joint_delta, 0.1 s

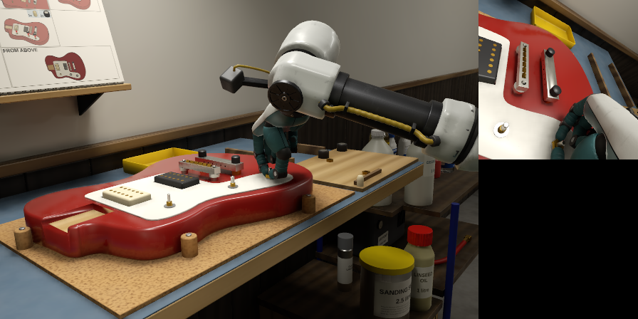R joints 19 0 90 -29 -86 51, 506 -316 51, 0 0 -100, 58 -82 0, 2, tips 16 34 106, 19 58 109, 6 45 70, -10 42 62, -22 41 56. Torso joints 441. Base. Camera 343 369 258, 29 -93 -24, -96 -29 -4

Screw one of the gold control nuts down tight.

R500501499500501501498t503499499i500502499m500500500r500500500l501500499 B500500500
